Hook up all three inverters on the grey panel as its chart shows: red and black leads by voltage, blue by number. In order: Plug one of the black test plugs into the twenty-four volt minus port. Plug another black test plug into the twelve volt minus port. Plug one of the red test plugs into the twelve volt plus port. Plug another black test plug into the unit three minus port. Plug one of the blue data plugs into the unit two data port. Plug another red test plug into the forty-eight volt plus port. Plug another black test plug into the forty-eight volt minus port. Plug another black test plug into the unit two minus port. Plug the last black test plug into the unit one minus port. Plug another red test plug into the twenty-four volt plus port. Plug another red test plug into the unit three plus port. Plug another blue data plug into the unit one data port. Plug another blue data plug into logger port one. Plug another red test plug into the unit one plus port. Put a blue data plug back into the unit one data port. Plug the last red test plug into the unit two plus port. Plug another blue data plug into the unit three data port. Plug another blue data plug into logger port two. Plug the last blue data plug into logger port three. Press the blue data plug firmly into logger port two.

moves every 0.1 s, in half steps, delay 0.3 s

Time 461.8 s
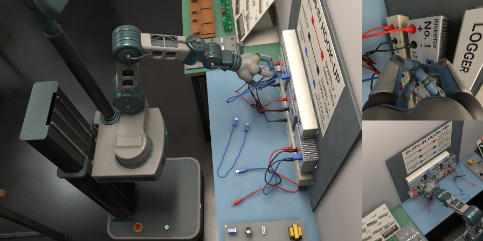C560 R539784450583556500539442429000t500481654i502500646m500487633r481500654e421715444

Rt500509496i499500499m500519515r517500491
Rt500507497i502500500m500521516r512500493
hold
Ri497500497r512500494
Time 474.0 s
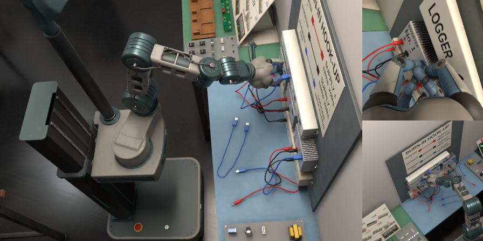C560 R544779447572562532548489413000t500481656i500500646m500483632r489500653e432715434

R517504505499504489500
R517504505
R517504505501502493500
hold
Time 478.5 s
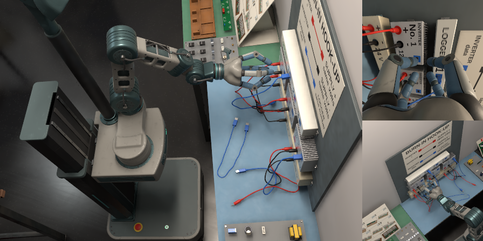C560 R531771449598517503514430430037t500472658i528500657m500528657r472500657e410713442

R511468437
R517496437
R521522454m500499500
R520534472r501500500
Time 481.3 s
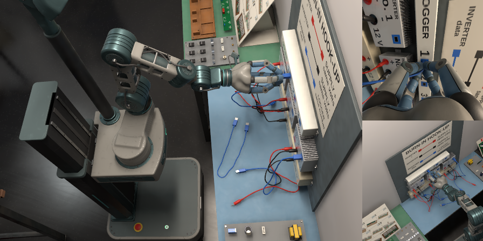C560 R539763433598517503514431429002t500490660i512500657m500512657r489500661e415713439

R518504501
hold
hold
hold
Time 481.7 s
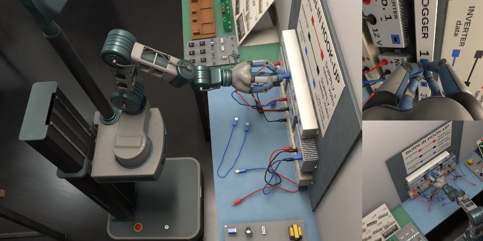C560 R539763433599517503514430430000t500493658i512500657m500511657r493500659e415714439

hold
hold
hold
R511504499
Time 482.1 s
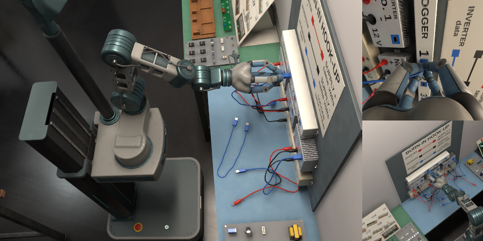C560 R539763433599516503514430429000t500493658i512500657m500511657r493500659e416714439

R504504501t500533475i458500464r544500459
R501504501t500523483i468500475m500468475r533500472
R497504500t500500495i491500492m500491492r507500490
R494502500t500486499i509500500m500509500r487500498
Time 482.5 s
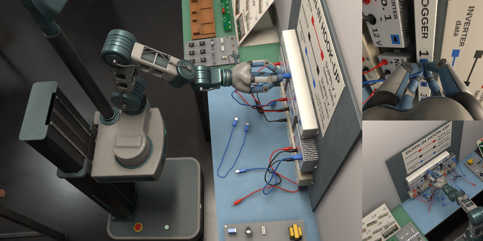C560 R539763433599516503514430430000t500493658i512500657m500511657r493500659e415714439

R490500499499500504500t500493500i503500501m500503501r493500499
R482488499499500516500t500482501i515500502m500516502r481500501
R476480500500500530500t500492501i509500502m500509502
R472484501500500533500t500490500i511500500m500511500r483500500
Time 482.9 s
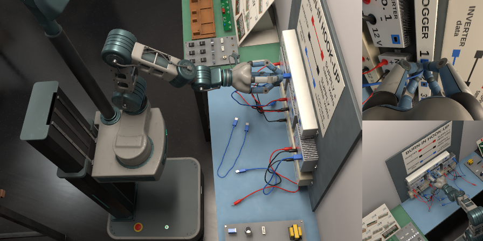C560 R539764433598517503514430430008t500486656i514500655m500513655r488500656e414714439

R465494503499500531500r489500500
R451508509498500538500t500494500i506500500m500506500r495500500
R431520516498500550500t500494500i506500500m500506500
R416536521498500555500
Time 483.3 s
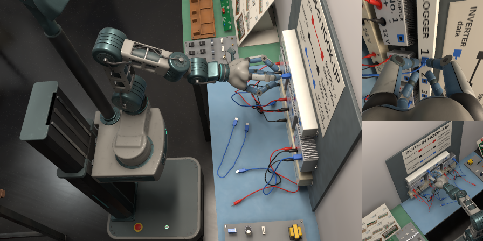C560 R533761434594535503527434430032t500474657i526500657m500525657r470500657e405713441

R412554522498500555500t500497500i504500500m500504500r500500501
R415568522498500552500i502500500
R420572525498500547500
R430574520498502538500
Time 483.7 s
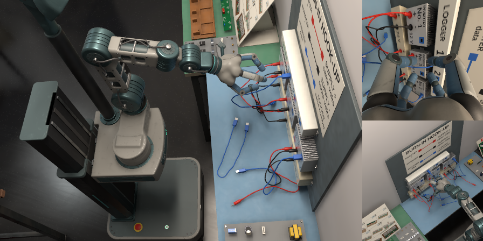C560 R520766436580560503545444431044t500468657i531500657m500531657r467500657e398713442

R441572517498500528500
R451564512500500521500
R461554507499500516500r500500499
R472540507499500510500
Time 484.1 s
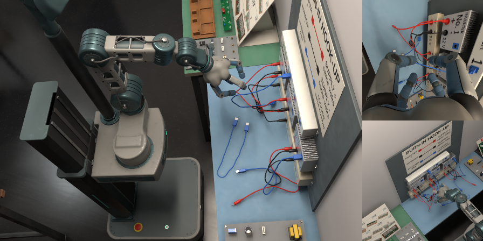C560 R501783441555584501561461431047t500467658i533500657m500533657r467500658e395713441

R483526504500500506500
R492514500
hold
hold
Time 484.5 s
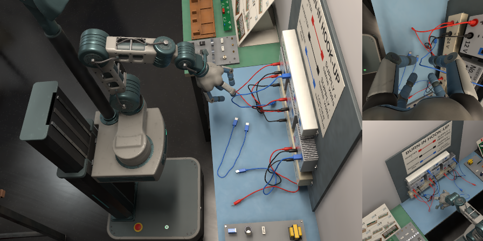C560 R494792443547588501564466431047t500467658i533500657m500533657r467500657e395713441

hold
hold
R507512493500500497500t500502499i496500499m500496499r503500499
R513526485501500493500t500508497i488500496m500488496r511500496
R523544481501500490500t500505500i495500500m500495500r504500500
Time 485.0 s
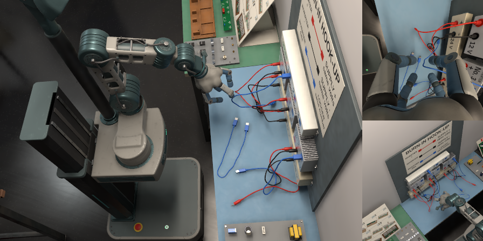C560 R493794443546589501565467431047t500467658i533500657m500533657r467500657e395713441

R530554479501498487500i497500501m500497501
R535558483501500487500t500501502i500500502m500500502r500500503
R535554488501500490500t500503501i497500501m500497501
R532548494500500492500t500505500i496500500m500496500r504500500
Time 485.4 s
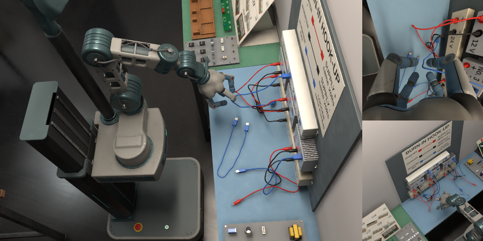C560 R497802439551586501563464431035t500472657i527500656m500527657r472500656e400713441

R528542496t500505500i495500500m500495500r505500500
R521532498501500496500t500506500i495500500m500495500r506500500
R514522499t500505500i495500500m500495500r505500500
R507512501t500505500i495500500m500495500r505500500
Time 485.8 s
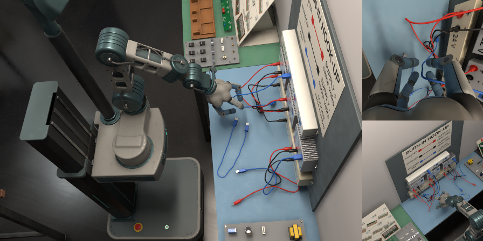C560 R504813438556583501561460431028t500477658i523500657m500523657r475500657e412713441

Rt500505500i495500500m500495500r505500500
Rt500505500i495500500m500495500r505500500
Rt500505500i495500500m500495500r505500500
Rt500506500i495500500m500495500r505500500
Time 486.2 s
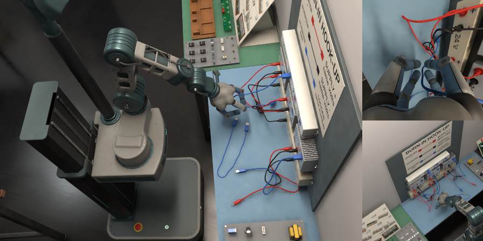C560 R506816438557582502560460431017t500482658i518500657m500518657r480500658e416714440

Rt500506500i495500500m500495500r505500500
Rt500506500i495500500m500495500r505500500
Rt500506500i494500500m500494500r506500500
Rt500508499i493500499m500494499r507500499
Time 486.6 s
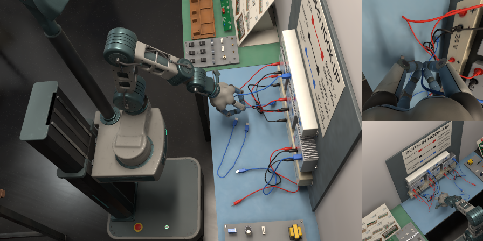C560 R506816438557582502560460431004t500489658i513500658m500512658r486500658e416714440

Rt500509498i492500499m500492499r508500499
Ri490500498m500491498r509500498
Rt500508497m500490498r510500498
Rt500516491i480500489m500481489r519500489
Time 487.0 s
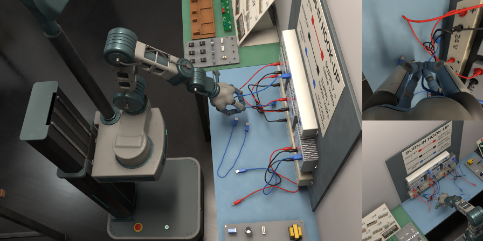C560 R506816438557582502560460431002t500491661i512500660m500512660r488500660e416714440

Rt500528482i463500473m500464474r537500474
Rt500538471i450500455m500451455r549500456
Rt500539470i449500453m500450454r549500455
hold
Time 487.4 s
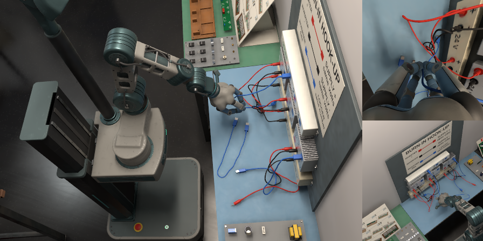C560 R506816438557582502560460431000t500491661i510500661m500510661r490500660e416714440

Rt500537472i450500455
Rt500533475i455500461m500456461r543500462
Rt500514488i477500481m500478482r522500482
Rt500493496i504500495m500504495r496500495
Rt500485499i512500497m500512498r487500498
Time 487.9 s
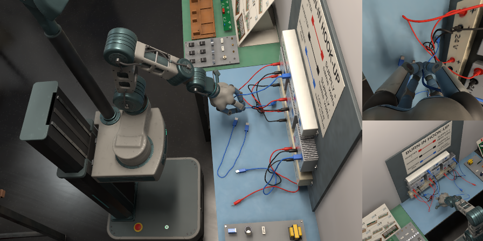C560 R506816438557582502560460431000t500491661i510500661m500510660r491500660e416714440

Rt500485499i514500499m500514499r485500499
Rt500490500i511500500r490500501
Rt500498499i505500500m500505500
Rt500501500i501500500m500501500
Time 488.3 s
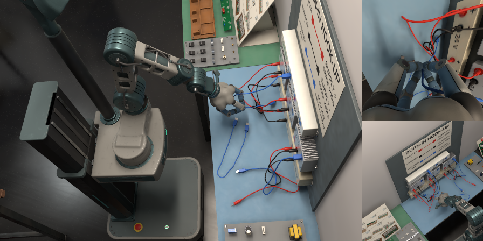C560 R506816438557582502560460431015t500482658i516500657m500516657r484500657e416714440

R500502500m500499500
R501504499499500499500r501500500
R503508500i499500500
R503510500
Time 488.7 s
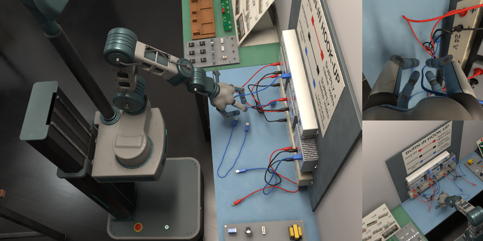C560 R506816438557582502560460431027t500477657i523500657m500524657r477500657e416714440

R503510500
R503510500
hold
Re496506502
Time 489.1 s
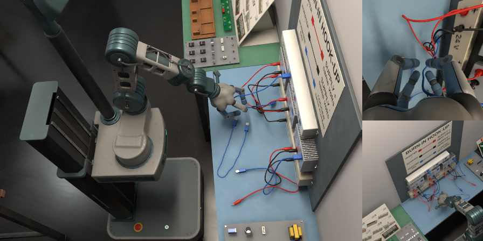C560 R507817438557582501560459431026t500477657i523500657m500523657r478500657e418714440

Rt500501500r501500500
Rt500505500i496500500m500496500r504500500
hold
R500500500t500505500m500496500r505500500
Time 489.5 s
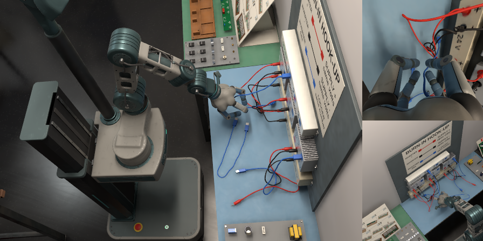C560 R507819438557582501560459431026t500477657i523500657m500523657r478500657e418715440

Rt500505500i496500500m500496500r505500500
Rt500505500i496500500m500496500r505500500
Rt500505500m500496500r505500500
Rt500505500i496500500m500496500r505500500
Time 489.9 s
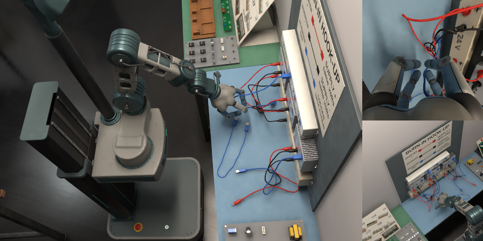C560 R507818438557582501560459431017t500483657i519500657m500519657r482500657e418715440

Rt500505500i496500500m500496500r505500500
Rt500505500i496500500m500496500r505500500
Rt500506500i495500500m500495500r506500500
Rt500507499i495500500m500494500r507500499
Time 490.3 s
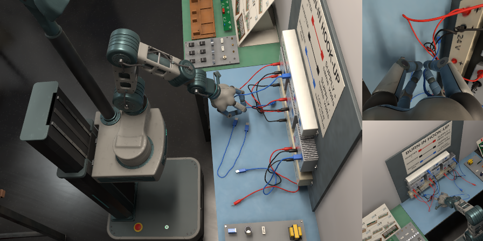C560 R507818438557582501560459431007t500489658i515500657m500515657r487500658e418715440

Rt500508498i494500499m500493499r508500498
Rt500508498i492500499m500492499r510500498
Ri491500498m500496498
Ri490500498
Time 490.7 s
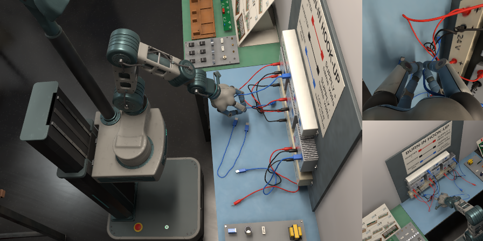C560 R507818438557582501560459431003t500491660i514500659m500513659r489500660e418715440

Ri492500497m500493497r509500496
Rt500516491i481500489m500480490r522500488
Rt500527483i465500476m500464477r538500474
Rt500537473i453500459m500452460r550500456
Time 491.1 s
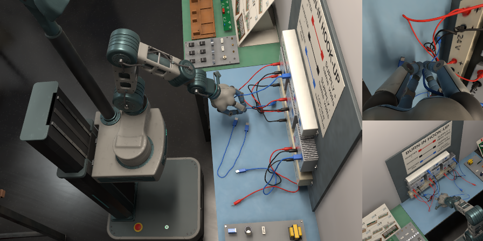C560 R507818438557582501560459431003t500491661i512500661m500513660r489500662e418715440

Rt500538470i452500455m500452456r551500452
Ri453500456m500453457
Rt500537471
hold
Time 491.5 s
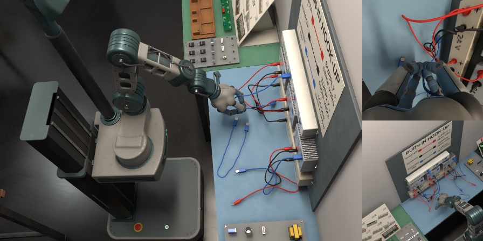C560 R507818438557582501560459431000t500492660i510500660m500510659r491500661e418715440

R500498500
R500490500
R497480500
R496466502
